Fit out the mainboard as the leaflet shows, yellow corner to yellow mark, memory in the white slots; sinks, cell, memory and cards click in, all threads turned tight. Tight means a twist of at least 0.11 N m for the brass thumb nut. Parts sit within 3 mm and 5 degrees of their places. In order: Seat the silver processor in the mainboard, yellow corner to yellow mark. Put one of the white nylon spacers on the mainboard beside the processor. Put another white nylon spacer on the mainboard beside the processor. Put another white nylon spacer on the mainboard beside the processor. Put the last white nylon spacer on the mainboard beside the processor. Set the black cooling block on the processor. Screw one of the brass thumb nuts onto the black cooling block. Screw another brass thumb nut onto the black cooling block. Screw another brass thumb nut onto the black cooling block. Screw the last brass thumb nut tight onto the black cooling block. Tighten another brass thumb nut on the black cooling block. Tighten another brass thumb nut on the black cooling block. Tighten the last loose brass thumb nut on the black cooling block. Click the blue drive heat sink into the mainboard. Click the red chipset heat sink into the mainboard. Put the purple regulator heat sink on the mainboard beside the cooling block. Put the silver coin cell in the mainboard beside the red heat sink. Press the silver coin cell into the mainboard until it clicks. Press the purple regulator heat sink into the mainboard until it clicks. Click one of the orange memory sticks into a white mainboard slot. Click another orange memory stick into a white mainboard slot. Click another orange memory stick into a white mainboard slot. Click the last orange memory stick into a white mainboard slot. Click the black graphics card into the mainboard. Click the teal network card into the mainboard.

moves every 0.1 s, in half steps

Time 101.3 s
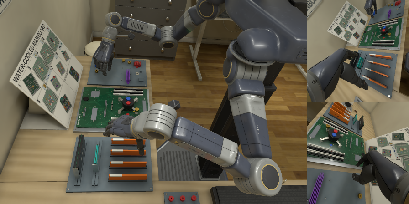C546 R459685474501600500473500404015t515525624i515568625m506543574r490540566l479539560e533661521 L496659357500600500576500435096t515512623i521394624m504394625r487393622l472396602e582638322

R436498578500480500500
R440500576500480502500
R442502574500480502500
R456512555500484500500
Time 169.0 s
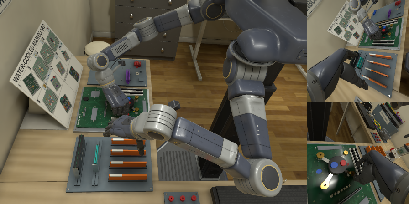C546 R484695419499600500576500435016t508525624i515568625m506543574r491541566l478539559e504639497 L496659357500600500576500435096t515512623i521394624m504394625r487393622l472396602e583638322

R533500531t508500501e509510536
R505500522t514505501e500500510
R472500511t515511500e489488482
R468498503t507509499
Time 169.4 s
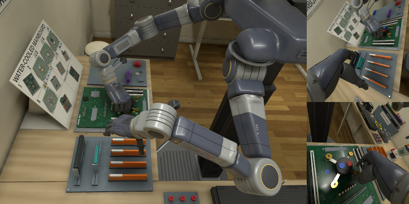C546 R483696423500600500576500435016t517524625i515568625m506543574r491541566l478539559e504639500 L496658357500600500576500435096t515512623i521394624m504394625r487393622l472396602e583638322

Rt500502500
Rt496499500
hold
hold
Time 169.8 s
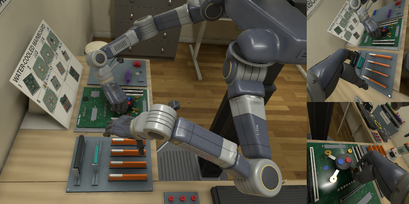C546 R481696423500600500576500435015t516526625i515568625m506543574r491541566l478539559e504638499 L496659357500600500576500435096t515512623i521394624m504394625r487393622l472396602e582638322

hold
R497500528
R491500548
R489498524
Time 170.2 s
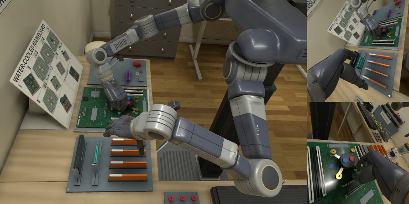C546 R480696429500600500576500434016t516525624i515569626m506543574r491541566l478539559e504639502 L496659357500600500576500435096t515512623i521394624m504394625r487393622l472396602e582638322

R484498484i500499500
R475498469
R467498465
R501500456i498492498
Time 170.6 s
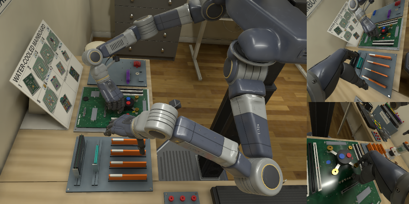C546 R476696424500600500576500435018t516526624i515573626m506543574r491541566l478539559e502637495 L496659357500600500576500435096t515512623i521394624m504394625r487393622l472396602e582638322

R547500451i500493499e504506486
R552498484i500498500e506510516
R535496525
R531498535i500501500
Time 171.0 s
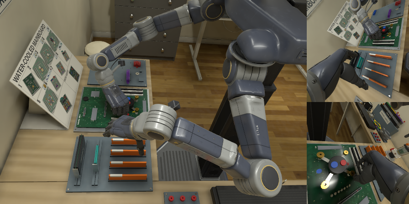C546 R484696419499600500576500435016t509525624i515568626m506543574r491541566l478539559e504639497 L496659357500600500576500435096t515512623i521394624m504394625r487393622l472396602e582638322

R533500533
R501500540t512506500
R461498543t509510499
R455498519t502503500
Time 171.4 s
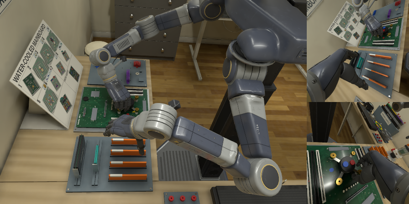C546 R482695428500600500576500435016t517525624i515569625m506543574r491541566l478539559e505640503 L496659357500600500576500435096t515512623i521394624m504394625r487393622l472396602e583638322

R470500489t498500500
R475500477
R475500475i499496499
R507500466i499493499
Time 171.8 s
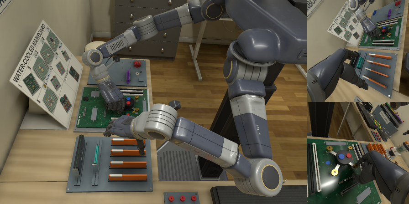C546 R477696424500600500576500435018t515525624i515572626m506543574r491541566l478539559e503637495 L496659357500600500576500435096t515512623i521394624m504394625r487393622l472396602e582638322

R541500461i500494499e502502490
R546498485i500499500
R532496515
R529498527
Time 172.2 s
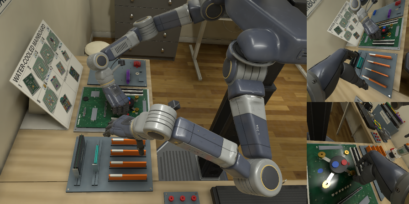C546 R483696420499600500576500435019t509522624i515568625m506543574r491541566l478539559e504638497 L496659357500600500576500435096t515512623i521394624m504394625r487393622l472396602e583638322

R525500529t507504500
R497500540t509508500
R465498545t506510499
R459498519t501503500
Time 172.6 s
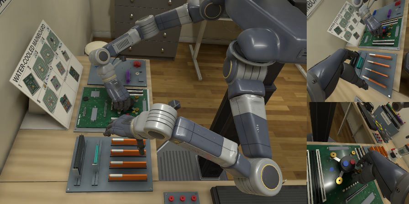C546 R482696428500600500576500434015t517526624i515568625m506543574r491541566l478539559e505639503 L496659357500600500576500435096t515512623i521394624m504394625r487393622l472396602e583638322

R472500487t499499500
R475500475t498498500
R475500475
R507500468i499493499
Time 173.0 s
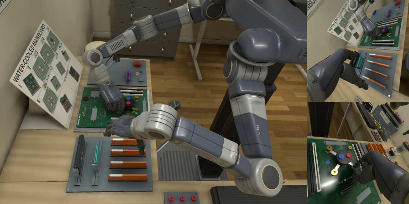C546 R477696423500600500576500435017t516526624i515572626m506543574r491541566l478539559e503637495 L496659357500600500576500435096t515512623i521394624m504394625r487393622l472396602e583638322

R543498461i500495499e502504492
R546498485i500499500
R530498515
R527498527
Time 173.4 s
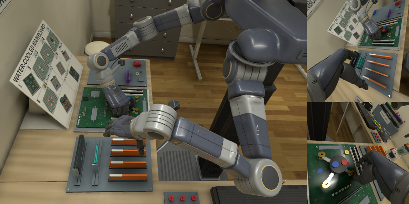C546 R484696420499600500576500435020t509521624i515569625m506543574r491541566l478539559e504639499 L496659357500600500576500435096t515512623i521394624m504394625r487393622l472396602e583638322

R525500529t507503500
R499500540t509507500
R467498545t507509499
R459498521t501503500
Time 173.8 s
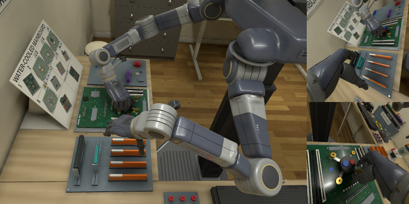C546 R482696428500600500576500435015t517526624i515569626m506543574r491541566l478539559e505640503 L496659357500600500576500435096t515512623i521394624m504394625r487393622l472396602e583638322

R472500489t498500500
R475500475
R475498473
R507500466i499493499
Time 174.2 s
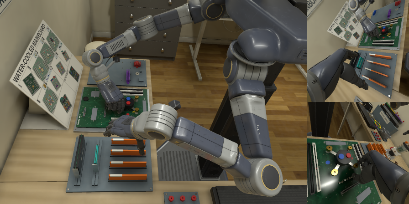C546 R477696423500600500576500435017t515526624i515571626m506543574r491541566l478539559e503637495 L496659357500600500576500435096t515512623i521394624m504394625r487393622l472396602e583638322

R543500463t500499500i500495499e502504492
R546498487i500499500
R530496515
R527498525t502502500
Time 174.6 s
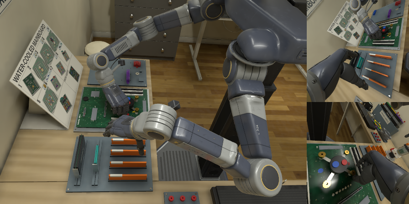C546 R483696420500600500576500435020t510521625i515568626m506543574r491541566l478539559e504638497 L496659357500600500576500435096t515512623i521394624m504394625r487393622l472396602e583638322

R527500525t505505500
R503500518t508508500
R474498507t508510499
R472498501t503506499
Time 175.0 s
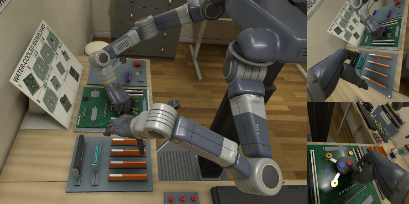C546 R483696423500600500576500435015t517526625i515569626m506543574r491541566l478539559e504639499 L496659357500600500576500435096t515512623i521394624m504394625r487393622l472396602e583638322

Rt499500500
Rt498498500
hold
hold
